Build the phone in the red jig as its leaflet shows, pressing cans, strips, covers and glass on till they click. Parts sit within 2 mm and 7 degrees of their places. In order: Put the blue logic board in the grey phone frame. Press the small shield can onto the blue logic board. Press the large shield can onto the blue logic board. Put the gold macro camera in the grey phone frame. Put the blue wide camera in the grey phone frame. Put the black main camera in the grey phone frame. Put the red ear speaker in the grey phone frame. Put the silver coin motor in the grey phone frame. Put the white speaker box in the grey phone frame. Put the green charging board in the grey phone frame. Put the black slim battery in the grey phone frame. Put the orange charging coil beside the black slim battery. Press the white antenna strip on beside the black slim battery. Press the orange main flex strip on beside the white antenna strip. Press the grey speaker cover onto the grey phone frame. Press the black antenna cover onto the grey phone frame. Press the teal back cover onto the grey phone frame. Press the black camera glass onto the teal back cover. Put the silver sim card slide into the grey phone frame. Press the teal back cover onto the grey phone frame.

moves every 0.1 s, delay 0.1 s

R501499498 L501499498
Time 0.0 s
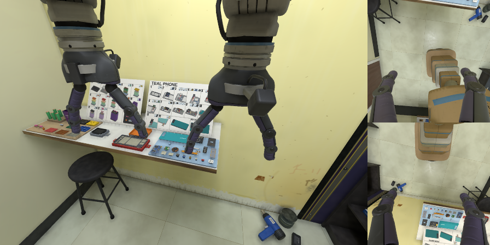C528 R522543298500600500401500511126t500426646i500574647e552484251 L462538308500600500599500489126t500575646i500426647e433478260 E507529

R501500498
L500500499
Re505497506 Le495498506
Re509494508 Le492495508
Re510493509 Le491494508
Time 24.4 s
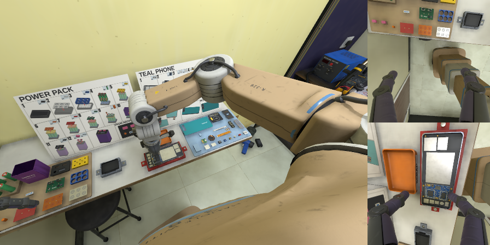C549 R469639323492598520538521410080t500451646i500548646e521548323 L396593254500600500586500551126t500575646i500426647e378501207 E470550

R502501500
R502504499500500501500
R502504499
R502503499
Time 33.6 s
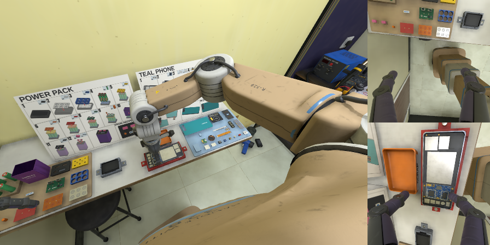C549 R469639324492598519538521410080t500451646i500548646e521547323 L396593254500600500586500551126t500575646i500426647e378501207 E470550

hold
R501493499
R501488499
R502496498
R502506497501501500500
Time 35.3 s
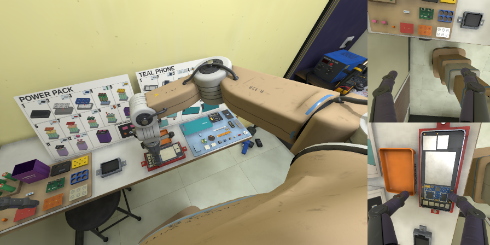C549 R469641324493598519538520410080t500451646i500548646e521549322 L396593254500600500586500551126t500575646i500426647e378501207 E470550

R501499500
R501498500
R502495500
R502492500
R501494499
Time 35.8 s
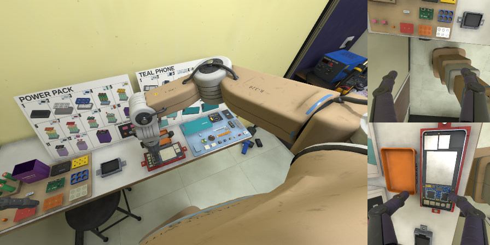C549 R469640324492598519538520410080t500451646i500548646e521548322 L396593254500600500586500551126t500575646i500426647e378501207 E470550

hold
R502498500
hold
hold
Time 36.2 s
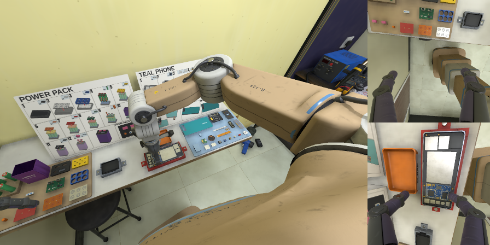C549 R469639324492598519538520410080t500451646i500548646e521548323 L396593254500600500586500551126t500575646i500426647e378501207 E470550

R501502500
R501504500
R501504499
R501502499
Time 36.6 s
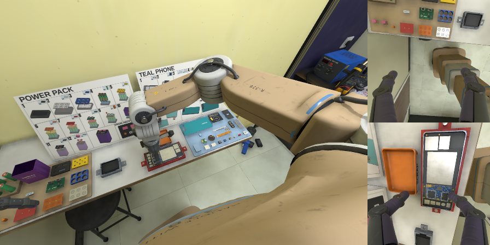C549 R469640324493598519538520410080t500451646i500548646e521548322 L396593254500600500586500551126t500575646i500426647e378501207 E470550

R501500500
R501499501
R500499501
R500499501
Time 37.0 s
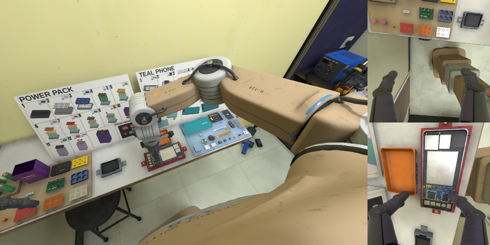C549 R469641325493598519538520410080t500451646i500548646e520549322 L396593254500600500586500551126t500575646i500426647e378501207 E470550

hold
R502498500
R502494500
R502491499
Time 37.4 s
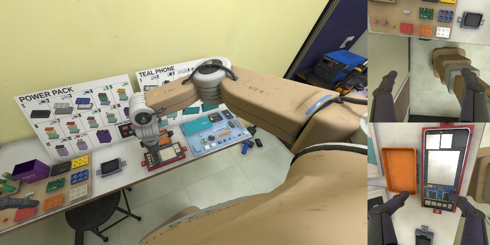C549 R469641325493598519538520410080t500451646i500548646e520549322 L396593254500600500586500551126t500575646i500426647e378501207 E470550

hold
R501497500
hold
hold
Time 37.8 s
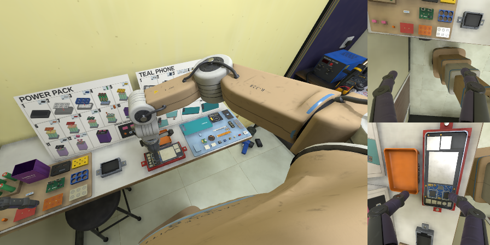C549 R469639325492598519538520410080t500451646i500548646e520548323 L396593254500600500586500551126t500575646i500426647e378501207 E470550

R502493499
R503487499
R509487501499500501500
R519490503498500502500t500505499i500494498
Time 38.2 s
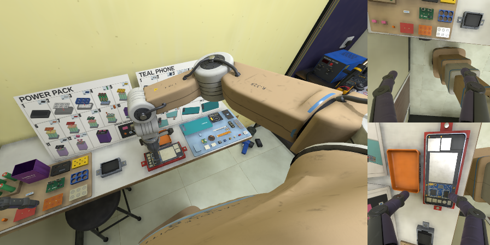C549 R469636325492598519538521410080t500451646i500548646e521546323 L396593254500600500586500551126t500575646i500426647e378501207 E470550

R535493507495500503500
R550497510493499504500t500507495i500489490e557496525
R557500511492499505500t500509491i500489486
R559502510492499505500t500513486i500491488
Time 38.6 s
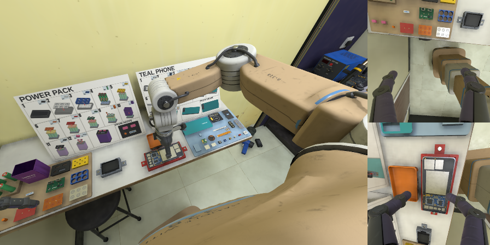C549 R483634328488598513538517409067t500457644i500540643e538544332 L396593254500600500586500551126t500575646i500426647e378501207 E470550

R560504510492499505500i500489494
R559505510492499505500t500506494i500489498
R560507511492499505500i500488499
R557509511492499505500t500503499i500494499
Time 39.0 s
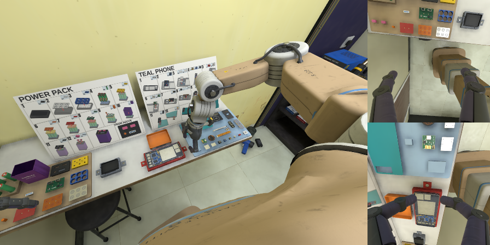C549 R508635332480598501538509408040t500470631i500526631e571545335 L395593254500600500586500551126t500575646i500426647e378501207 E470550

R555511511493500505500t500506500i500495500
R549511509494500504500t500508500i500496500
R536512506495500503500t500505500
R522511503497500502500t500503500
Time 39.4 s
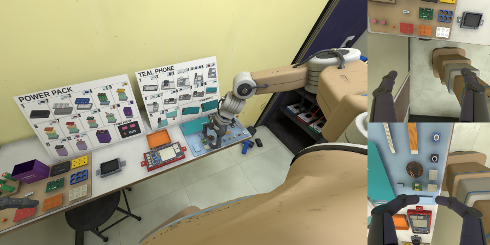C549 R531640337473596491538502408026t500476630i500519631e594545327 L395592254500600500586500551126t500575646i500426647e377501207 E470550

R510506501t500503500
Rt500503500
Rt500500499i500498499
Rt500502498i500494497
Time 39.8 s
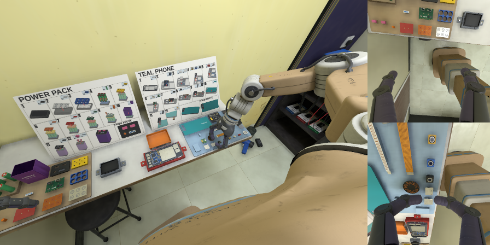C549 R537644338471595488538500408020t500481630i500517630e597546325 L395592254500600500586500551126t500575646i500426647e377501207 E470550

Rt500501499i500498499
Rt500504499i500496498
R499499498t500501501i500504502
R498498498
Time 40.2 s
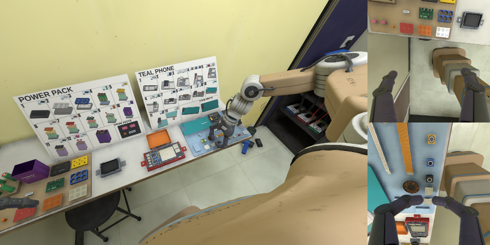C549 R537644338471595488538500408015t500482629i500513629e597546325 L395592254500600500586500551126t500575646i500426647e377501207 E470550

Ri500504502
hold
R500499499
hold
R500502499
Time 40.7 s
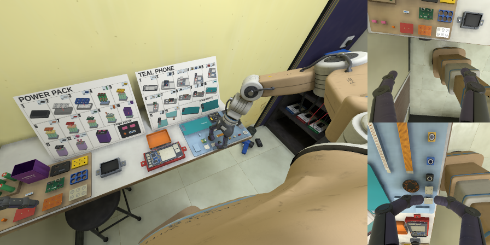C549 R536644338471595488538500408018t500483630i500517630e597546325 L395592254500600500586500551126t500575646i500426647e377501207 E470550

R500507499500499500500e494501503
R501509498
R500507499
R500504499
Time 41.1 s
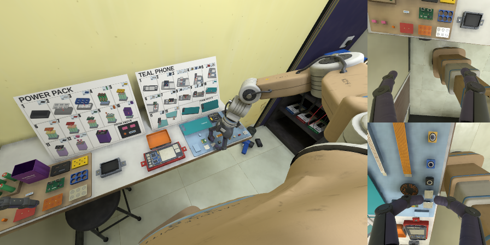C549 R537647338472595488539500408018t500483630i500517631e596547326 L395593254500600500586500551126t500575646i500426647e377501207 E470550

R500501499
hold
hold
Rt500506500i500495500
hold
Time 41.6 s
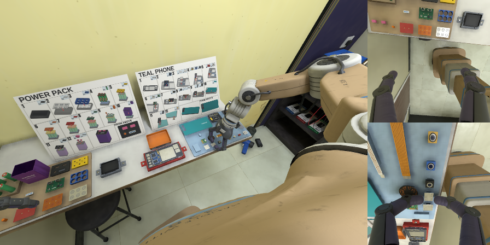C549 R536648338472595488539500408017t500483630i500517631e595548326 L395593254500600500586500551126t500575646i500426647e377501207 E470550

Ri500495500
Rt500499500i500499499
Rt500500499i500496498
hold
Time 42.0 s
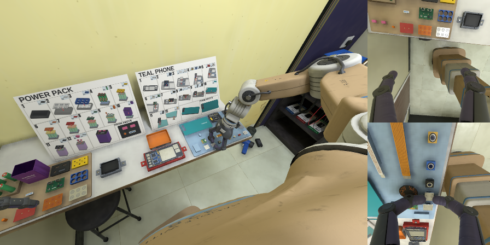C549 R536648338472595488539500408011t500486630i500514631e595548326 L395593254500600500586500551126t500575646i500426647e377501207 E470550

Rt500502499
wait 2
R500494499
R499489498
R492487496
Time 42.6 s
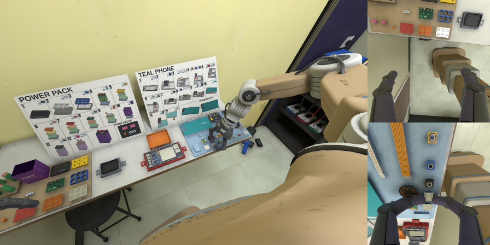C549 R536648338472595488539500408011t500486630i500514631e596547326 L395593254500600500586500551126t500575646i500426647e377501207 E470550

R483487494
R467488488
R453490484
R445492481
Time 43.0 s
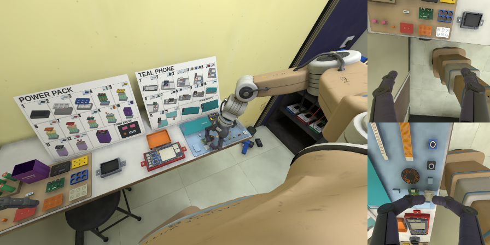C549 R528643335471595488539500408011t500486630i500514631e592547328 L395593254500600500586500551126t500575646i500426647e377501207 E470550

R443493480e451504515
R442495480
R443497480
R444499480
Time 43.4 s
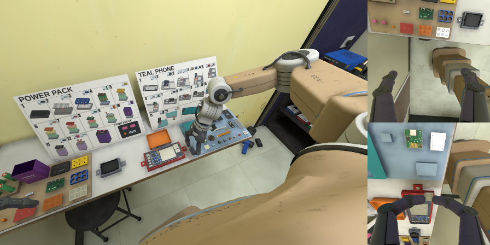C549 R504640327472595488539500408011t500486630i500514631e572549334 L395593254500600500586500551126t500575646i500426647e378501207 E470550

R445500481
R449502482
R454504484
R467507488500501501500
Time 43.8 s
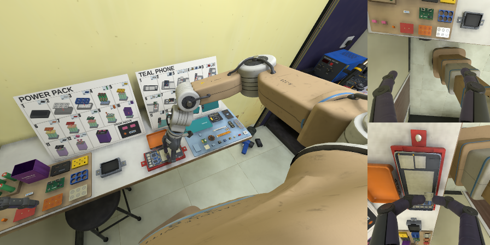C549 R480641319472595488539499408011t500486630i500514631e549552333 L395593254500600500586500551126t500575646i500426647e378501207 E470550

R481508492
R493505496
hold
hold
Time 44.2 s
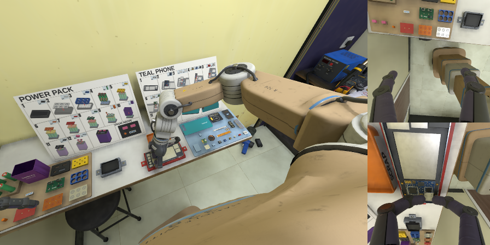C549 R469644315472595487538499408011t500486630i500514631e539555330 L396593254500600500586500551126t500575646i500426647e378501207 E470550

R501498500
R501499500
R501501500
R501502500
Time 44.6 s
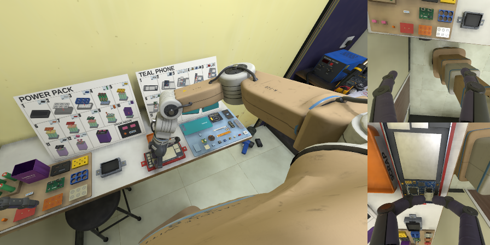C549 R469645315471595488538500408011t500486630i500514631e539556330 L395593254500600500586500551126t500575646i500426647e378501207 E470550

R501502499
R501502499
R501501499
hold
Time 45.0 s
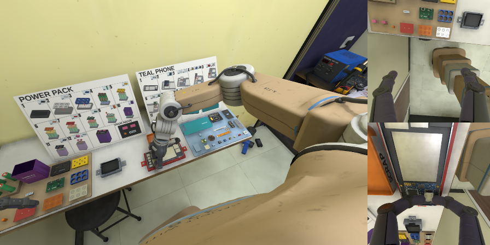C549 R469646315471595488538500408011t500486630i500514631e538556329 L395593254500600500586500551126t500575646i500426647e378501207 E470550

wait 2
R501499500
hold
R502499500
hold
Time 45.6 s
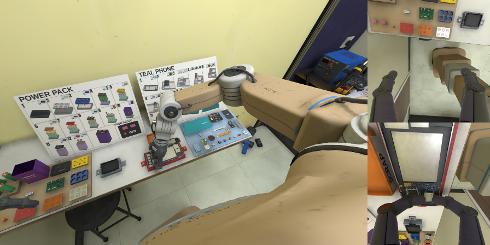C549 R469646315471595488538500408011t500486630i500514631e538557329 L395593254500600500586500551126t500575646i500426647e378501207 E470550

hold
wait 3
R502499499
R503499500
hold
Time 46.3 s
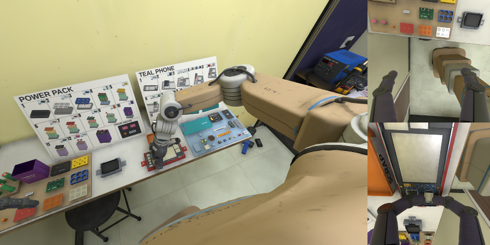C549 R469646315471595488538500408011t500486630i500514631e539557329 L395593254500600500586500551126t500575646i500426647e378501207 E470550

hold
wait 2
R501499499500501500500
hold
hold
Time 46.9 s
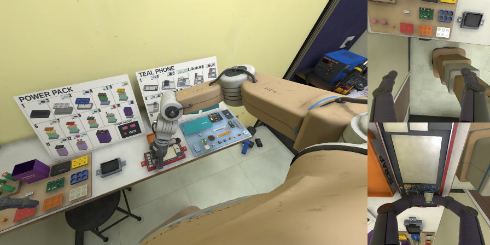C549 R470646316471595488538500407011t500486630i500514631e539557329 L395593254500600500586500551126t500575646i500426647e378501207 E470550

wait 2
R501499499500499500500
hold
R501498500
Rt500503498i500498500
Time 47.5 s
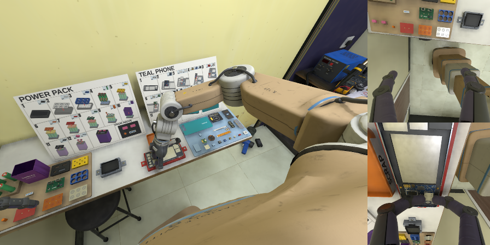C549 R470647315472595488538499408011t500486630i500514631e539557329 L395593254500600500586500551126t500575646i500426647e378501207 E470550

hold
hold
Rt500501500i500498499
R501499499t500499501i500499499
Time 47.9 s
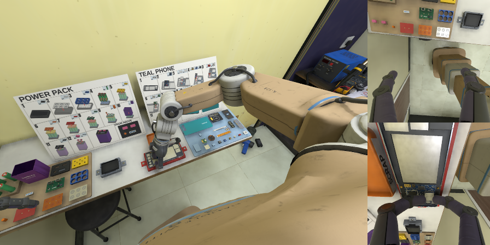C549 R469646316472595488538500408011t500487629i500514632e539557329 L395593254500600500586500551126t500575646i500426647e378501207 E470550

Rt500497500i500502499
Rt500496500i500503499
Rt500497500
hold
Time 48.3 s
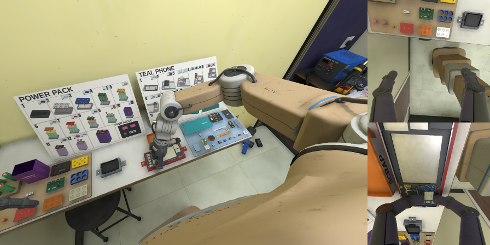C549 R469646315472595488538500408016t500483630i500516631e539557329 L395593254500600500586500551126t500575646i500426647e378501207 E470550

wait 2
R501496500t500501500i500499500
R501494499t500506500i500495500
R500495499501500500500
R499498499i500495500
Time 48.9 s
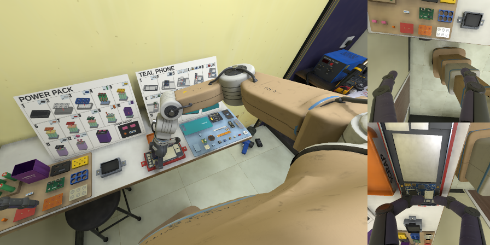C549 R469645315472595488538500408015t500485630i500516631e539556329 L395593254500600500586500551126t500575646i500426647e378501207 E470550

R500501498t500498500i500499500
R501504499t500502498i500493497
R501505499t500502500i500498500
R501505499t500504498i500493496
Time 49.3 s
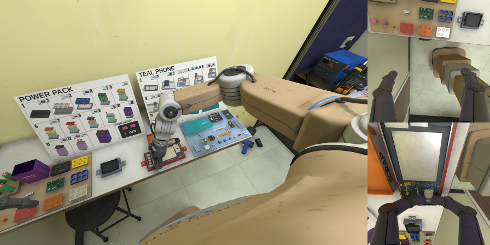C549 R469646315472595489538500408007t500487629i500511630e538557329 L395593254500600500586500551126t500575646i500426647e378501207 E470550

R501503499t500501501i500501501
R501500499t500499501i500500501
R502492499t500498502i500502502
R502486499t500497502i500504502
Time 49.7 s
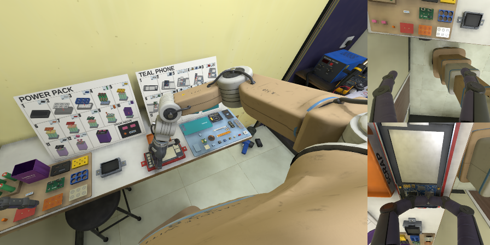C549 R469648315472595489538500408000t500491628i500507629e538557329 L395593254500600500586500551126t500575646i500426647e378501207 E470550

R501489499t500497501i500504501
Ri500504501
hold
Ri500501500
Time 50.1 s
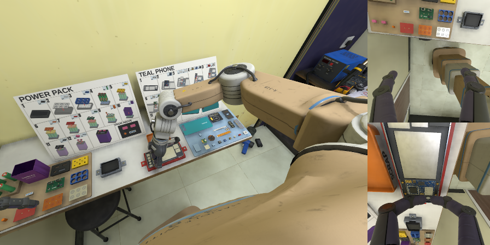C549 R469644315472595489538500408008t500487630i500511631e538556329 L395593254500600500586500551126t500575646i500426647e378501207 E470550

R502498500t500501500
R505495501501497499500i500499500e498493501
R511491503502493497500e498487503
R519491506503486495500
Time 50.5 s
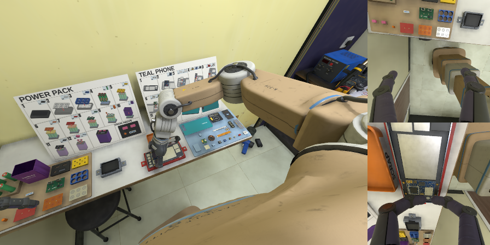C549 R470643316473596489542501409008t500488630i500512631e538554330 L395593254500600500586500551126t500575646i500426647e378501207 E470550

R527492508504480493500t500499500i500501500
R531493510505477492500
R532494510506476491500t500497500i500503500
R533495509507475492500t500498500
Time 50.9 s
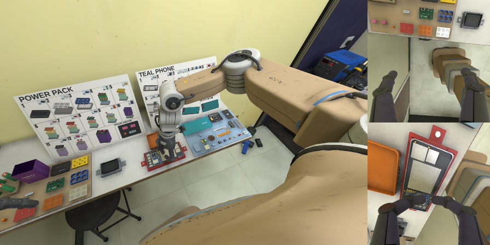C549 R482640320487599489567501426009t500487630i500512631e539547332 L395593254500600500586500551126t500575646i500426647e378501207 E470550

R533496509508476493500t500497500i500503500
R533497509509475494500
R533497510509475494500t500498500i500503500
R533499509510476495500i500502500
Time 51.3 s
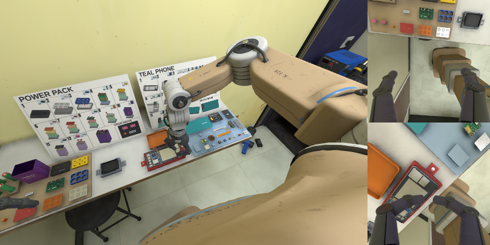C549 R496639324499600499590501456015t500484630i500515631e542542333 L395593254500600500586500551126t500575646i500426647e378501207 E470550

R533500509510476497500t500497500i500503500
R534500509510475498500t500498500i500502500
R534501509510476498500t500497500i500502500e521494504
R534503509511476499500
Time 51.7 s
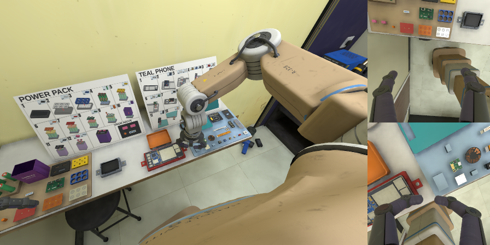C549 R511639329500599515600501492021t500481630i500518631e549539335 L395593254500600500586500551126t500575646i500426647e378501207 E470550

R534504509511476501500i500501500e537506501
R532504508509478501500e546512499
R528505507508480502500e552514495
R520506505506486502500e544514493
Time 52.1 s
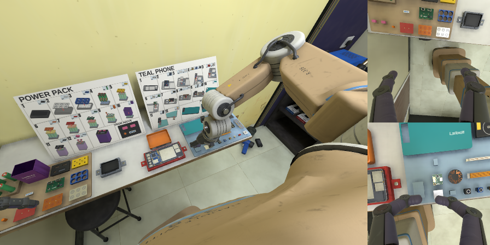C549 R524641334492596528596500527023t500480630i500519631e565540336 L395593254500600500586500551126t500575646i500426647e378501207 E470550

R513507503504491501500e529512493
R506504501502496501500
hold
hold
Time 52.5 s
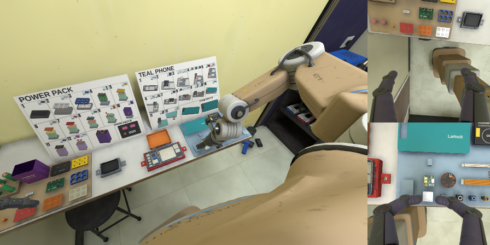C549 R529644335487594532592500538023t500480630i500519631e578545333 L395593254500600500586500551126t500575646i500426647e377501207 E470550

R500499499500500500500
hold
R500504499
R500509499
R501510499
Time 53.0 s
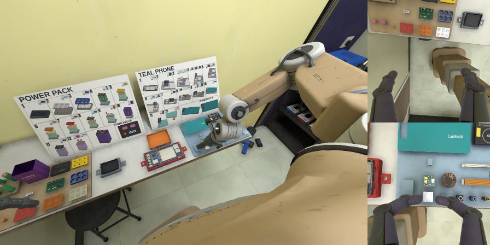C549 R529645335487594532592500538023t500480630i500519631e578546333 L395593254500600500586500551126t500575646i500426647e378501207 E470550

R500507499
hold
hold
hold
